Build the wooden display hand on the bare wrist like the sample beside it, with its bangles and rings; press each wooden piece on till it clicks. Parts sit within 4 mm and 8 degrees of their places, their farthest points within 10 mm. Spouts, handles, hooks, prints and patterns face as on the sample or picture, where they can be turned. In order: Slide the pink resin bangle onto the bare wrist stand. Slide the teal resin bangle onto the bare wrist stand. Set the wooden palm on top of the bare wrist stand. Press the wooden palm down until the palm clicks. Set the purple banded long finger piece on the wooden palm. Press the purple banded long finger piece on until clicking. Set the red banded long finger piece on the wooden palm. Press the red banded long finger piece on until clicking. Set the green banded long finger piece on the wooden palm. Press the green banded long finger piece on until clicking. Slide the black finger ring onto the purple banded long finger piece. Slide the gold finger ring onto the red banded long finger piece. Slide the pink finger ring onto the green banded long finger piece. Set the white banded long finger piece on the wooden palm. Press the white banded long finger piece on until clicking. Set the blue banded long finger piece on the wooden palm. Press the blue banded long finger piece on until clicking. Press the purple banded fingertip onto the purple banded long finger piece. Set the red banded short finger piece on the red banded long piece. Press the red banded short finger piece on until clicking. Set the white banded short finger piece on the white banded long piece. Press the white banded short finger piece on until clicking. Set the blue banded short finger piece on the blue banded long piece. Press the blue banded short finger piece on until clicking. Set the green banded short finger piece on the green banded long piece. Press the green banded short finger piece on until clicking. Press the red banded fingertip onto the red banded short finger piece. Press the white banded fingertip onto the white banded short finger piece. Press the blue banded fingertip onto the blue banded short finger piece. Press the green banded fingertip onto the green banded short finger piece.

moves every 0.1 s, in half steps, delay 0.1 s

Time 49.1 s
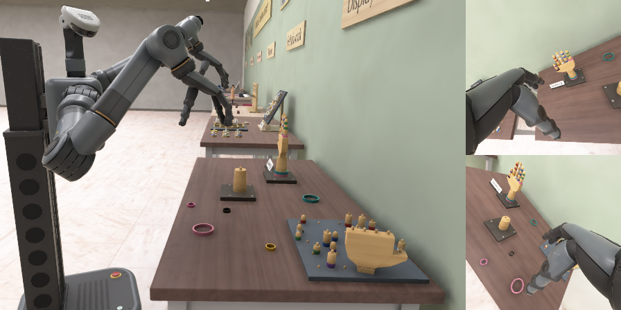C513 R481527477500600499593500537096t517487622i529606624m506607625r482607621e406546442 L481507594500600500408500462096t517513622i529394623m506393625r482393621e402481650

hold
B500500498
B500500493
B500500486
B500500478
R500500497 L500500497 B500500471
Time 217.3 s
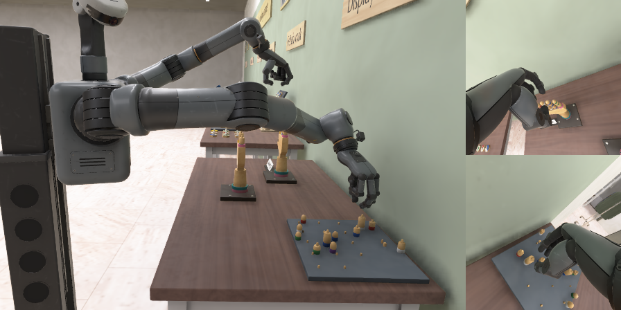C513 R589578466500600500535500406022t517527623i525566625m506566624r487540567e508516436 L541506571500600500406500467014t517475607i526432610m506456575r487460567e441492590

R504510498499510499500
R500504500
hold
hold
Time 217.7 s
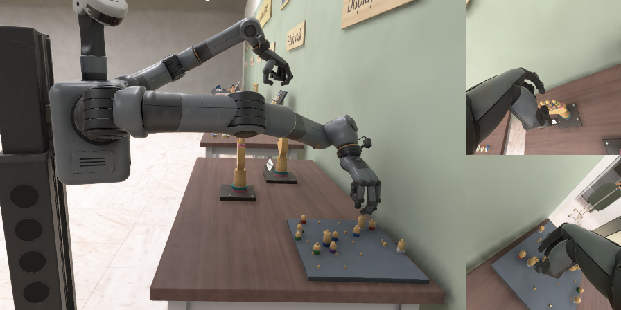C513 R590581466500600500529500404022t517527623i525566625m506566624r487540567e507518439 L541506571500600500406500467014t517475607i526432610m506456575r487460567e441492590

hold
hold
R503508500
R503518500
R501528501503500500500
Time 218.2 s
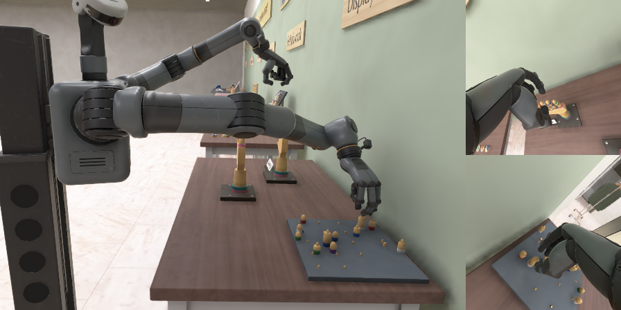C513 R590583466500600500529500404022t517527623i525566625m506566624r487540567e507519440 L541506571500600500406500467014t517475607i526432610m506456575r487460567e441492590

R503532500t500502500i500495499m500497500
R500534500t500504500i499493499m500495500e498514509
R500530500e499510513
R500520500t500504500i500496500m500495500
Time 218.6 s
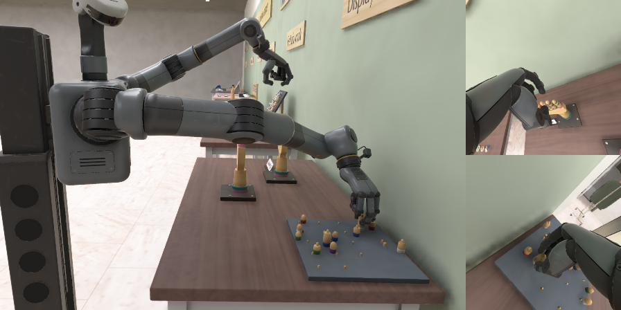C513 R590590466500600501529501404014t517530624i525560624m506562625r487540567e507523442 L541506571500600500406500467014t517475607i526432610m506456575r487460567e441492590

R500512500t500502500i500496500m500495500
Rt500499500i500496500m500495500
Rt500503499i500500499m500500499
Rt500508498i500499499m500499499r500500498
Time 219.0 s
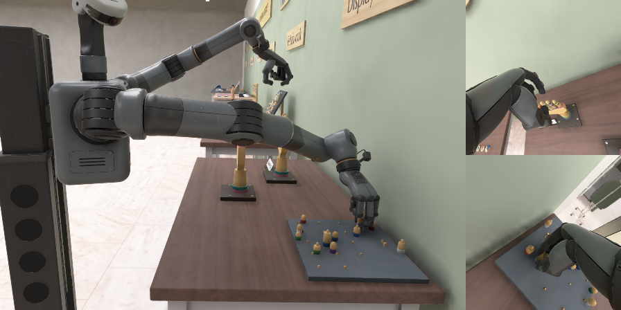C513 R590591466500600501529501404012t517529624i524557624m506558625r487540567e507523442 L541506571500600500406500467014t517475607i526432610m506456575r487460567e441492590

Rt501511497i500499499m500499498r500500497
Rm500497499
Ri500497499r500500497
R500496500t500507498i500496499r500500497
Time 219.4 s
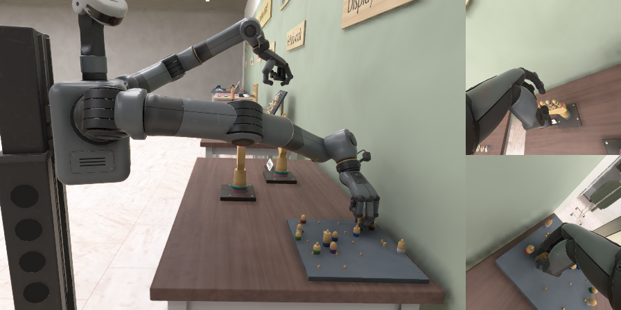C513 R590591466500600501529501404010t517533623i525559624m506560624r487541564e507523442 L541506571500600500406500467014t517475607i526432610m506456575r487460567e441492590

R499490501m500496498
R492474506500496500500t500505499i500497499m500496498r500500497
R482458514500494500500t500504499i500498499
R463450531500490500500m500497499r500500497
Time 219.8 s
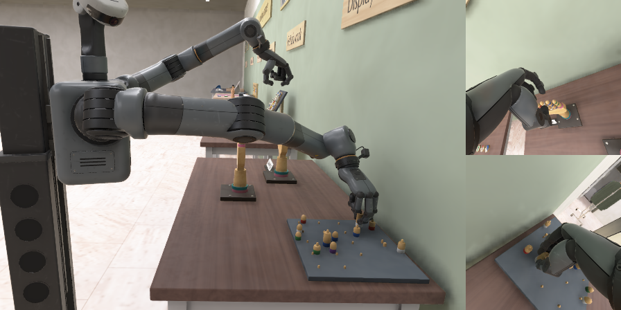C513 R589586467500600501531501405010t517532623i525558624m506560624r487541560e507519438 L541506571500600500406500467014t517475607i526432610m506456575r487460567e441492590

R447448549500484500500r500501498
R437448559499480501500t500506499
R432450562499480501500i500497500r500501499
R429452565501478501500t501507498i500497499m500496498r500501499e497460489
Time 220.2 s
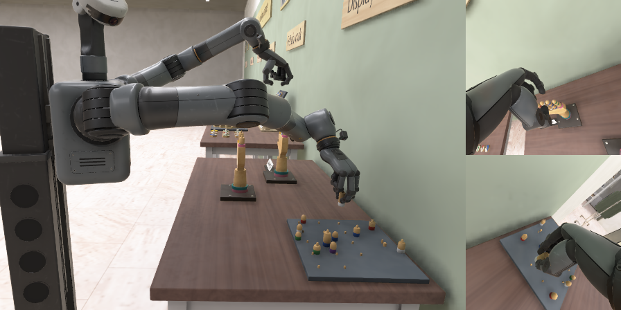C513 R575575479501600500544500410010t517532623i525559624m506560624r487542558e507510431 L541506571500600500406500467014t517475607i526432610m506456575r487460567e441492590

R429452565501476501500t501508498i500496499e494458495
R426454566500476503500i500496499m500495498r500501499e494466503
R428456564499476501500e495472509
R428456567499474501500e493472513
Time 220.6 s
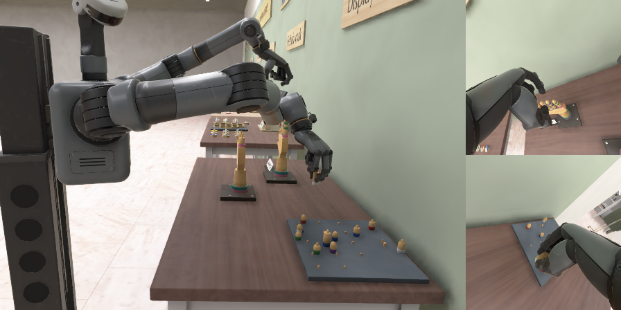C513 R559564493501600500560500420010t517533623i525558624m506560624r486543557e506502431 L541506571500600500406500467014t517475607i526432610m506456575r487460567e441492590

R428458567500474503500e492472517
R428458567501474501500t500507499m500496499e493474523
R429458565500474500500t500506499i500497499e491476524
R428460567501474501500t500505499e486464533
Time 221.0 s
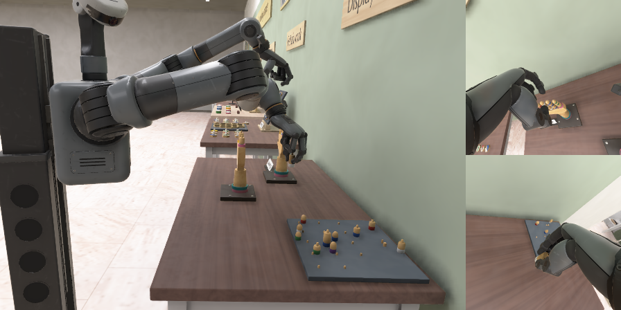C513 R543555508500600500575500433010t517532624i524558624m506560625r486543557e504496436 L541506571500600500406500467014t517475607i526432610m506456575r487460567e441492590

R427460568501476501500r500500501e480454539
R428460567500476500500e481464542
R427462568499476501500e482476540
R427464568501478501500e475468545
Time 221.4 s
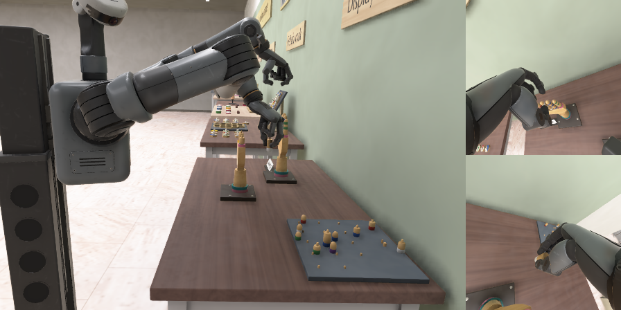C513 R527546523500600500586500449010t517532624i524558624m506559625r486543558e500488445 L541506571500600500406500467014t517475607i526432610m506456575r487460567e441492590

R428466567501480501500e468460547
R428472564500480500500e470470548
R433478558500484500500
R452496543500488500500
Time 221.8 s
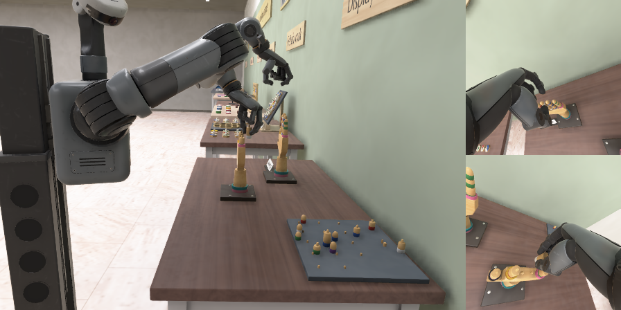C513 R511540537500600500592500461010t517532624i524558624m506559625r486543558e494482455 L541506571500600500406500467014t517475607i526432610m506456575r487460567e441492590

R473512527500492500500
R488510510t501507498
R496502502
R501500499501500501500 L500498497
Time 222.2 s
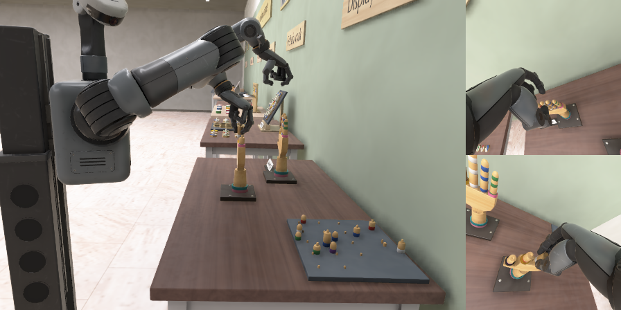C513 R507542540500600500594500465010t517532624i524558624m506559625r486543558e493482458 L541506571500600500406500467014t517475607i526432610m506456575r487460567e441492590

R500500500 L499498499
Rt500507498
R506500500t500508498i500496499m500495498r500500499
R510500498
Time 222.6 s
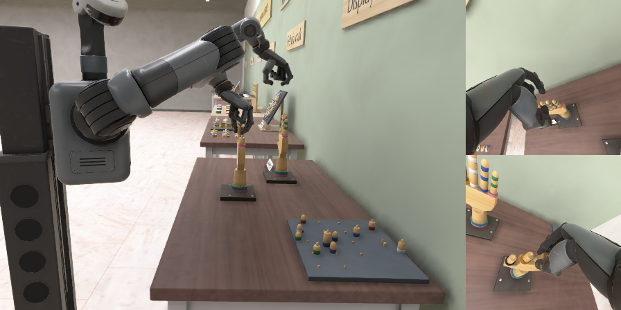C513 R508542540499600500594501465010t517532624i524558624m506559625r486543558e493483458 L541506571500600500406500467014t517475607i526432610m506456575r487460567e441492590

R510500498 L500500500
R506504500
R501508501
R499510501
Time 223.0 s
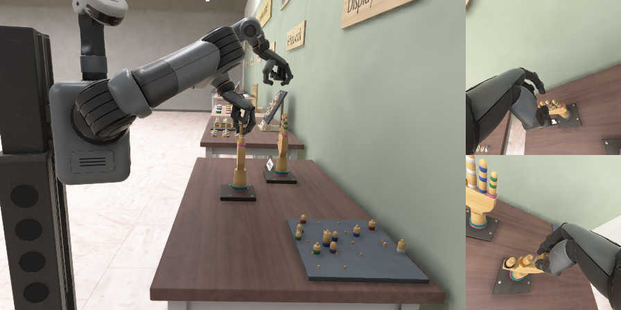C513 R509543540499600500594501465010t517532624i524558625m506559625r486543557e493483458 L541506571500600500406500467014t517475607i526432610m506456575r487460567e441492590

R499510499
R499510499
R500510500
R500510500
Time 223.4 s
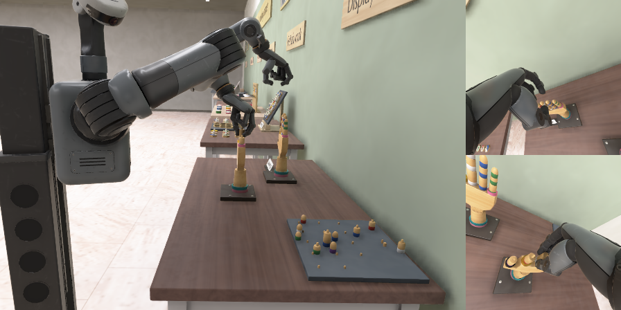C513 R509545540499600500594501465010t517532624i524558625m506559625r486543557e494484458 L541506571500600500406500467014t517475607i526432610m506456575r487460567e441492590

R500508500
R500508500
R501510499
hold
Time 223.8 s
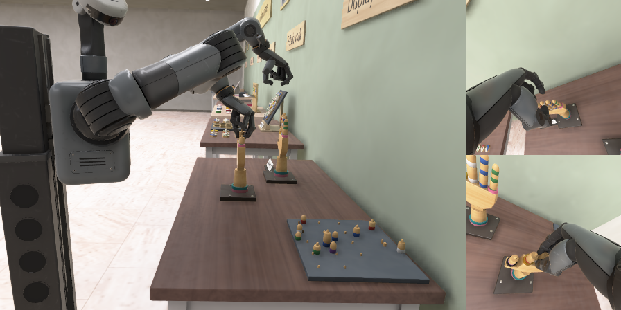C513 R509547540499600500594501465010t517532624i524558625m506559625r486543557e494485458 L541506571500600500406500467014t517475607i526432610m506456575r487460567e441492590

hold
Rt501510497 L501500499
Rt500505499i500498499m500498499
R500502497t500499500i500501500m500501500
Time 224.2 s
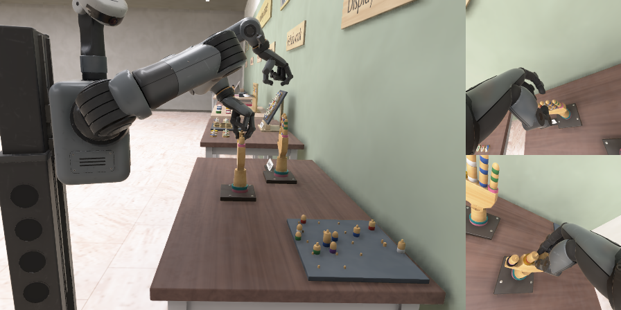C513 R509547540499600500594501465010t517532624i524557624m506559625r486543557e494485458 L541506571500600500406500467014t517475607i526432610m506456575r487460567e441492590

hold
Rt500498500i500502500m500502500
Rt500498500i500503500m500502500
Rm500502500
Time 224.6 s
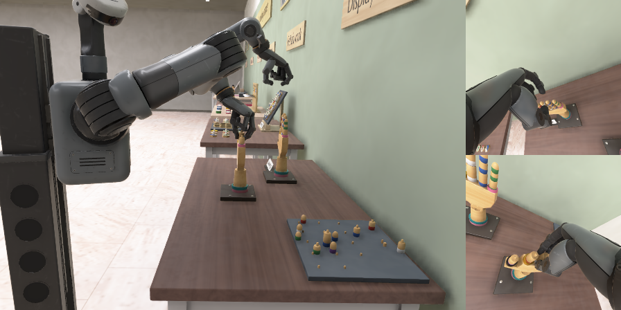C513 R509547540499600500594501465014t517529624i525559624m506561625r486543557e494485458 L541506571500600500406500467014t517475607i526432610m506456575r487460567e441492590

hold
hold
R499488501t500497500i500505500m500504500r500499502
R499468501t500496499r500499505
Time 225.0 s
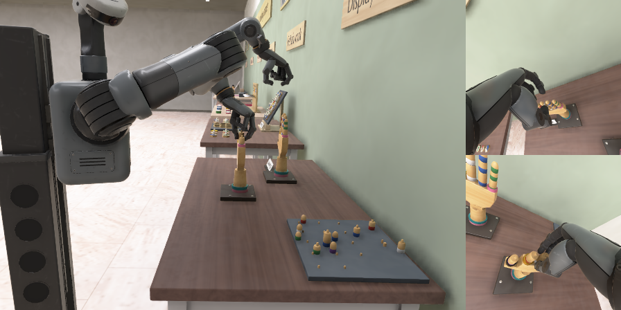C513 R509547540499600500594501465018t517528624i525562624m506563625r486543557e494485458 L541506570500600500406500467014t517475607i526432610m506456575r487460567e441492590

R504456498t500498500r500499505e491478495
R510454495t500501500r500499505
R517468491r500499505
R523488486r500499504
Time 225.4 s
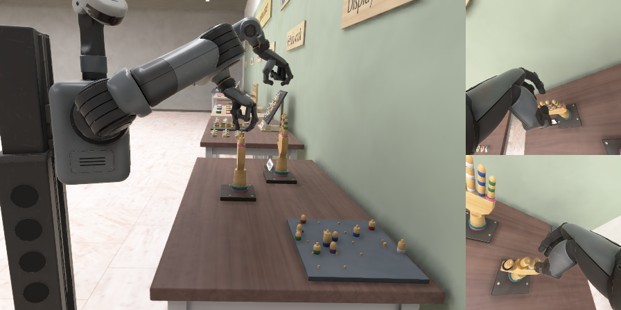C513 R511538539499600500594501465023t517527624i525566624m506566625r487541564e493481456 L541505570500600500406500467014t517475607i526432610m506456575r487460567e441492590

R518502489r500499503 L500500500
R506508497
R499512501r500500501
R496516502
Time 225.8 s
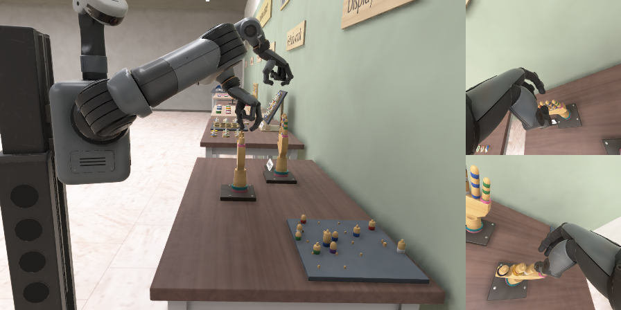C513 R513539538499600500594501465022t517527624i525566624m506566625r487540566e494482455 L541506570500600500406500467014t517475607i526432610m506456575r487460567e441492590

R497520500
R500526500
R500530500
Rt500498501
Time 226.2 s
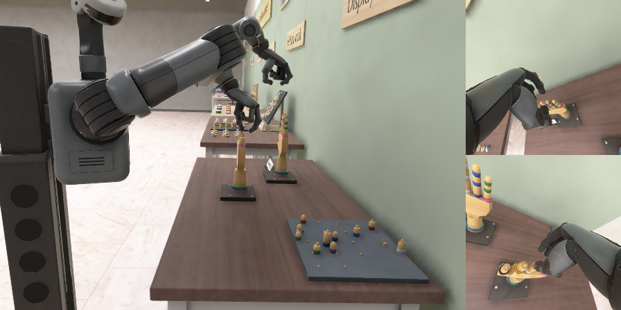C513 R512540538500600502594501465020t517530623i525566624m506566625r487540567e494483455 L540505570500600500406500467014t517475607i526432610m506456575r487460567e441492590

R503528500497500500500t500497501
R504528498t500496501
Rt500495502
R504516498
R504500498t500495502
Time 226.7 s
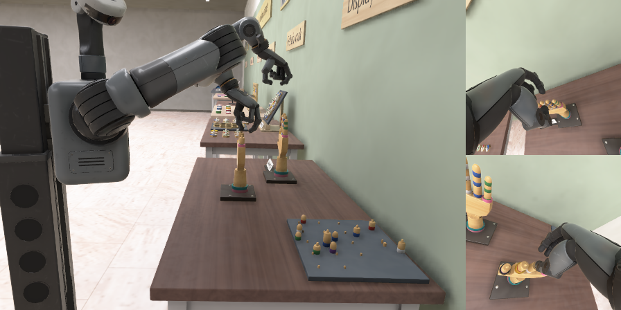C513 R513540538499600502594501465020t517529623i525566624m506566625r487540567e494483455 L540505570500600500406500467014t517475607i526432610m506456575r487460567e441492590

R505486494
R507478487t500496501 L503500500
R513484468t500500499
R523502445500498500500t500502499e512490449
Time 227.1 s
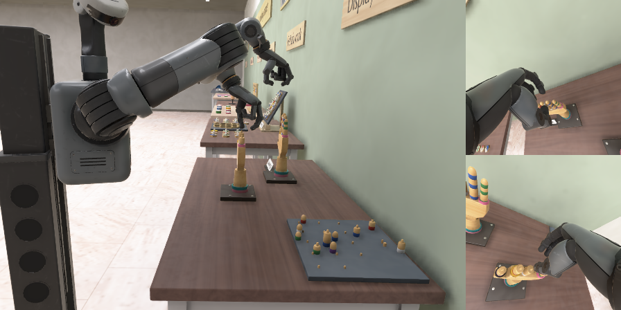C513 R515537535500600500594501465025t517525624i525566624m506566625r487540567e495481451 L541506571500600500406500467014t517475607i526432610m506456575r487460567e441492590

R534520428500498500500 L499500499
R540530418500498500500
R541536413500496500500t500501500
R540538412 L500500500
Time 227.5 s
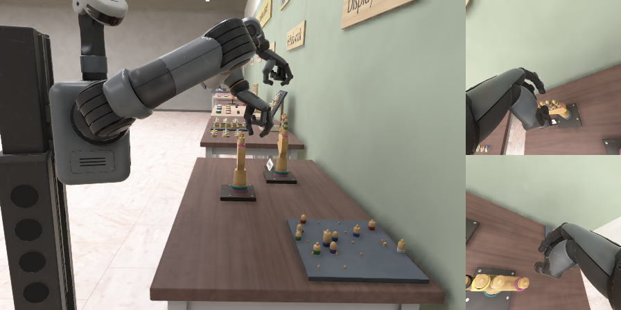C513 R523543518500600501594501467023t517527624i525566624m506566625r487540567e499482434 L541506570500600500406500467014t517475607i526432610m506456575r487460567e441492590

R539538413500498500500e503512416
R539540413499496499500e498512419
R539540413e495518420
R539540413500498500500e491520421
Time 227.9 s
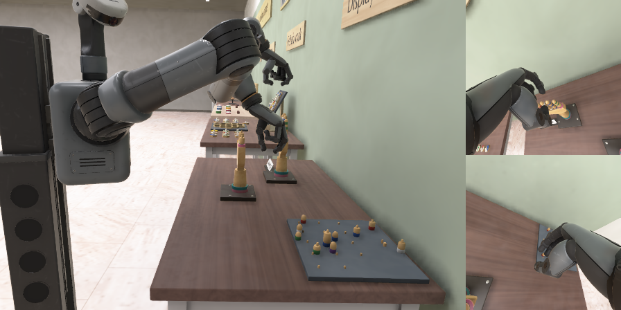C513 R532551498500600501595500469022t517527624i525566624m506566625r487540567e499486415 L541506571500600500406500467014t517475607i526432610m506456575r487460567e441492590

R540542415500496500500e487522423
R540542415500496500500e483522427
R539542413
R539542413500498500500
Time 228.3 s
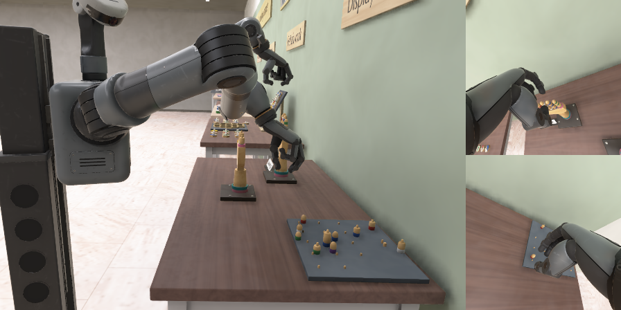C513 R541561480500600501596501472022t517527624i525566624m506566625r487540567e495491399 L541506571500600500406500467014t517475607i526432610m506456575r487460567e441492590

R540544415500496500500
R539544416500496500500
R537544415499496499500e470516450
R539542416e471512457
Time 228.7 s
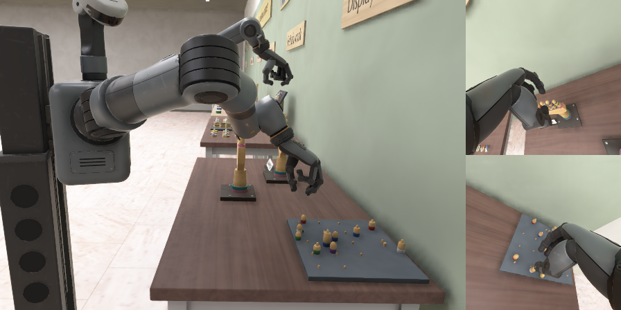C513 R550570461499600500597501475022t517527624i525566624m506566625r487540567e489496386 L541506570500600500406500467014t517475607i526432610m506456575r487460567e441492590

R539540419500498500500e473516462
R536540422e476516467
R531534434e482510478
R525524452501498499500
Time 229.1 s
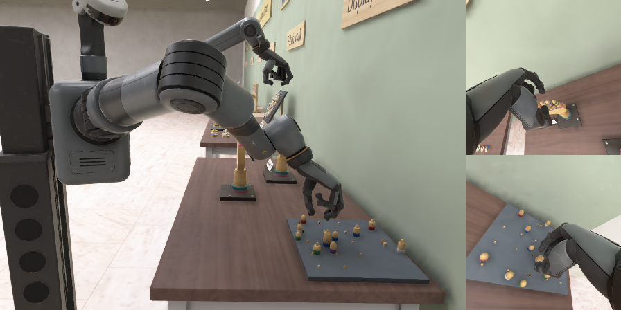C513 R558579444499600500597501476022t517527624i525566624m506566625r487540567e484499379 L541506570500600500406500467014t517475607i526432610m506456575r487460567e441492590

R514514472
hold
hold
R500500500
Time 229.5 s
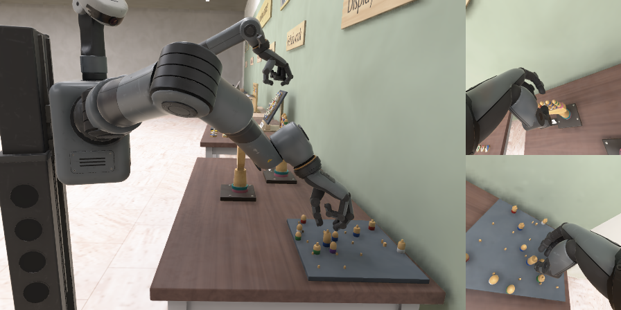C513 R560581441500600501597501477022t517527624i525566624m506566625r487540567e483499378 L541506571500600500406500467014t517475607i526432610m506456575r487460567e441492590

hold
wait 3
R499510504499500499500
R500520508
R502528507
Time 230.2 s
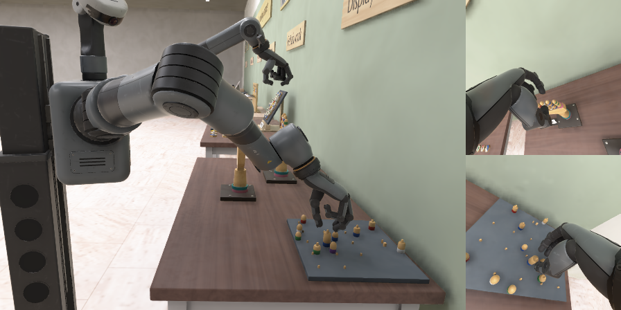C513 R560583441500600500597500477022t517527624i525566624m506566625r487540567e484500379 L541506570500600500406500467014t517475607i526432610m506456575r487460567e441492590

R500532506t500503500i500498500m500497500
R499534501t500505500i500496500m500495500
R500530500i500496500m500495500
R500520500t500505500i500495500m500495500
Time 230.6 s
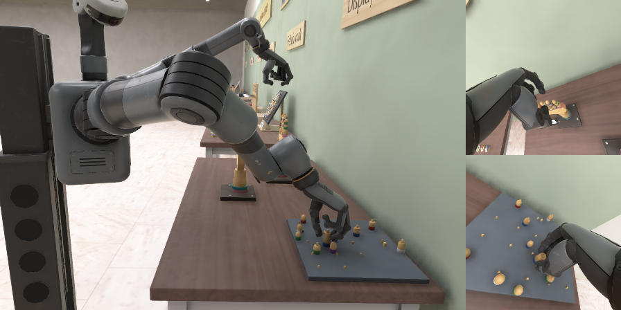C513 R560590442500600500597500477015t517531624i525563625m506562625r487540567e487503380 L541506570500600500406500467014t517475607i526432610m506456575r487460567e441492590

R500512500t500504500i500495500m500495500
Rt500499500i500495500m500495500
Rt500503499i500500499m500499499
Rt501508498i500499499m500498499r500500498
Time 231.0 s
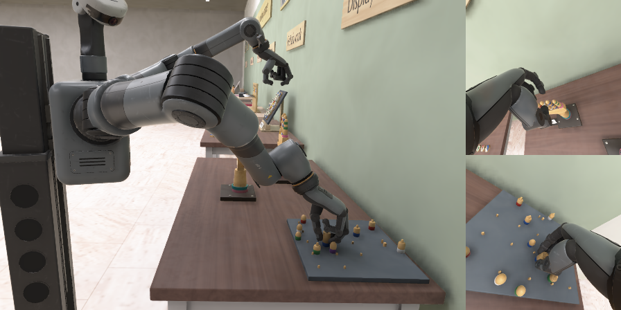C513 R560591442500600500597500477011t517531624i525559625m506558625r487540567e487504380 L541505571500600500406500467014t517475607i526432610m506456575r487460567e441492590

Rt501512497i500499499m500498498r500500497
Rt501510497i500497499
R499500499i500495499m500496498r500500497
R499496499r500500497
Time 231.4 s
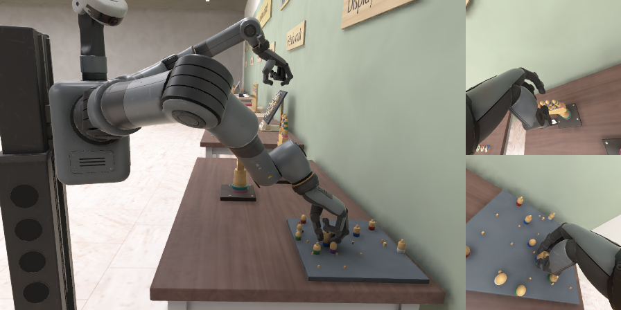C513 R560591442500600500597500477009t517534623i525561624m506559624r487540564e487504380 L541506571500600500406500467014t517475607i526432610m506456575r487460567e441492590

R499488501m500495498
R496472507r500500497
R492454515500498500500
R483436530
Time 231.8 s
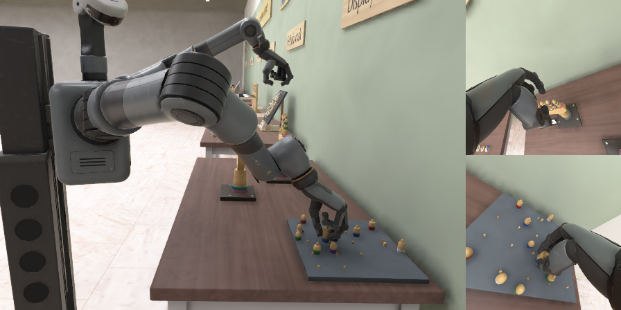C513 R559585444500600500597500477009t517534623i525560625m506559624r487540560e486502380 L541506570500600500406500467014t517475607i526432610m506456575r487460567e441492590

R474428546499496501500r500501497e498470509
R470424557500494500500
R467426562500494500500
R465428565499494501500
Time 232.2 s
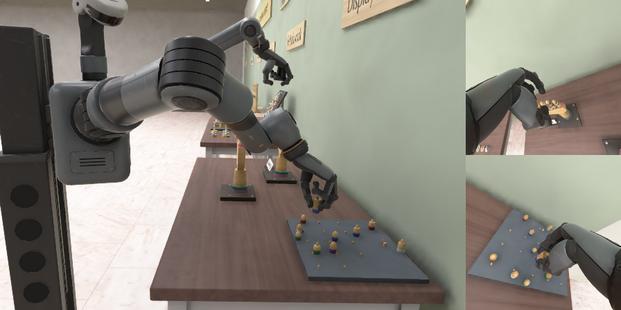C513 R553569455500600500598500481009t517534623i525560625m506559624r487541557e485496382 L541506571500600500406500467014t517475607i526432610m506456575r487460567e441492590

R465430568499494501500r500501499
R463434570500494500500
R462436571500494500500e514468535
R459438574500494500500e515464540
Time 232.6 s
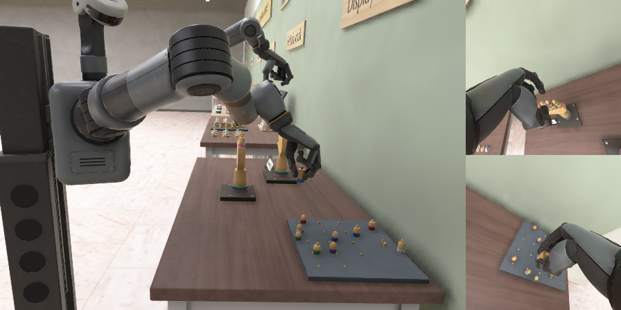C513 R544554470500600500599499485009t517534623i525560625m506559624r486542556e488490388 L541506570500600500406500467014t517475607i526432610m506456575r487460567e441492590

R459442574500492500500e515468543
R459446577501492501500e515470549
R458448578501494501500
R457452580500494500500
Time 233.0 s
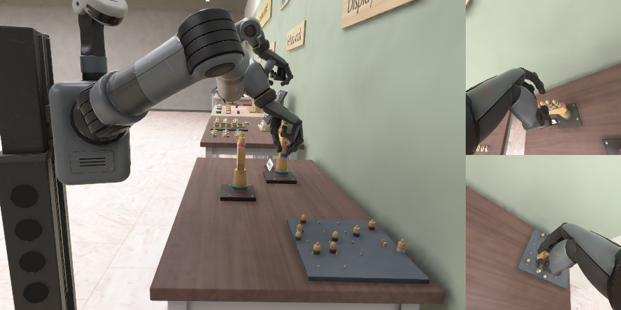C513 R535542487500600500600500490009t517534623i525560625m506559624r486542556e492483399 L541506570500600500406500467014t517475607i526432610m506456575r487460567e441492590

R455456581500492500500
R453460584500492500500
R453466584500494500500e508472575
R453472587500494500500e503474579
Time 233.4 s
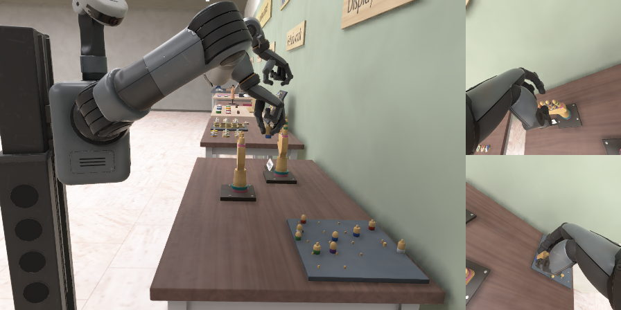C513 R525534505501600500600499495009t517534623i525560625m506559624r486542556e494478414 L541506570500600500406500467014t517475607i526432610m506456575r487460567e441492590

R452480588501494501500e502480581
R452490588501494501500
R451502586500494500500
R455522578500494500500
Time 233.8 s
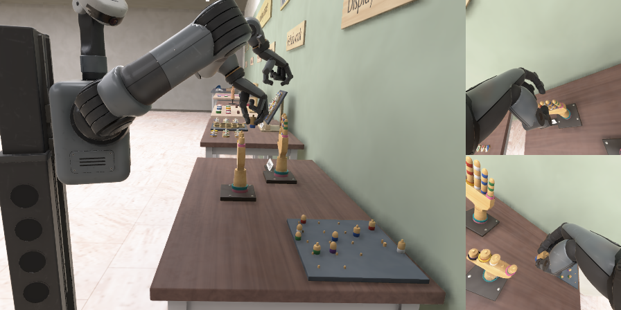C513 R514532525500600499600500500009t517534623i525560625m506559624r486542556e495475433 L541506571500600500406500467014t517475607i526432610m506456575r487460567e441492590

R462538565
R478544539501498499500e499510543
R491540516501498499500
R497524503
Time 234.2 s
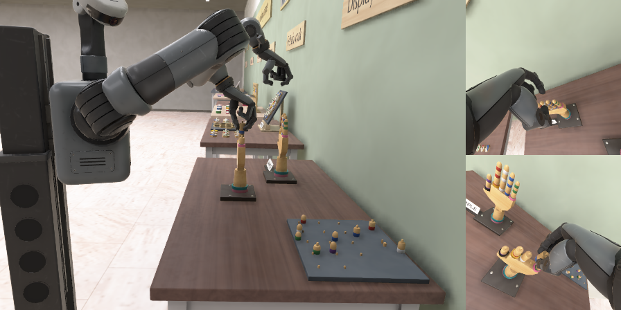C513 R508540534501600499600499502009t517534623i525560625m506559624r486542556e495477443 L541506571500600500406500467014t517475607i526432610m506456575r487460567e441492590

hold
hold
L500500500
R500500500t500510497i500494498
R501502501t500511497i500493498m500494498r500501500
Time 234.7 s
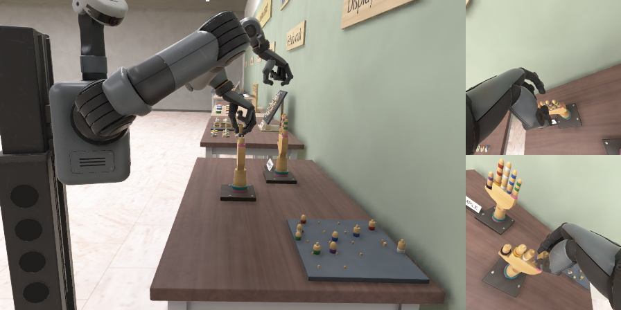C513 R508541534501600500600499502009t517534623i525560625m506559624r486542556e495478443 L541506571500600500406500467014t517475607i526432610m506456575r487460567e441492590

R503506500t500512497
R501508501t501512497
R500508500
R499510499
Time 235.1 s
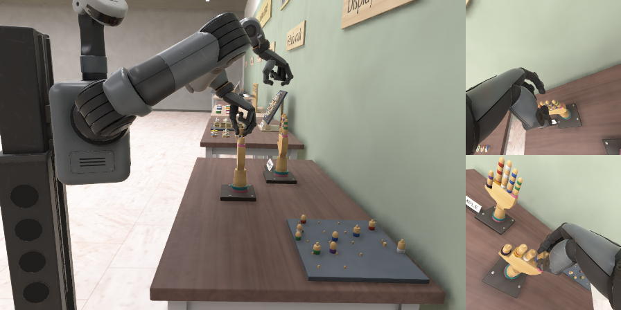C513 R508543535501600500600499502009t516534623i525560625m506559625r486543556e495478444 L541506570500600500406500467014t517475607i526432610m506456575r487460567e441492590

R499510499
R500510500
R500510500
R500510500
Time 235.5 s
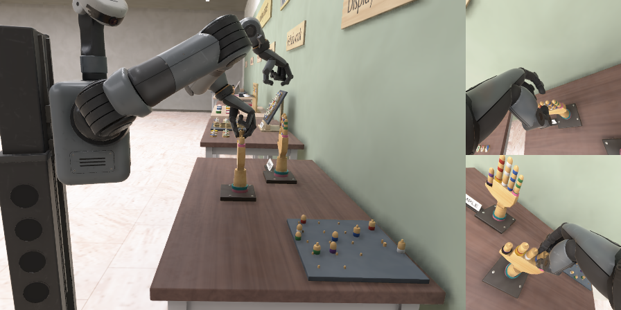C513 R508545535500600500600500502009t516534623i525560625m506559625r486543556e496479444 L541506570500600500406500467014t517475607i526432610m506456575r487460567e441492590

R501510499
R501510499
R500508500
hold
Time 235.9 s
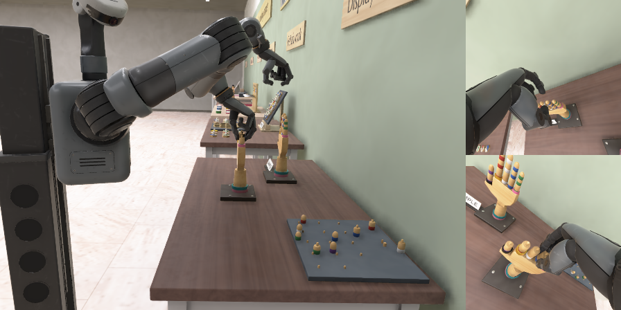C513 R508547535501600500600499502009t516534623i525560625m506559625r486543556e496480444 L541506570500600500406500467014t517475607i526432610m506456575r487460567e441492590

hold
hold
R500502500t501506499i500497499m500497499
Rt500499500i500499500m500499500
Ri500501500m500501500
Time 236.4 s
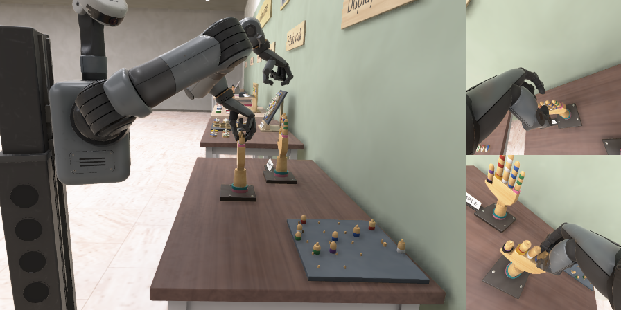C513 R508548535501600500600499502010t516533624i525560625m506559625r486543556e496481444 L541506570500600500406500467014t517475607i526432610m506456575r487460567e441492590

Rt500499500i500502500m500502500
Rt500499500i500503500m500503500
Rt500498500
Ri500502500m500502500
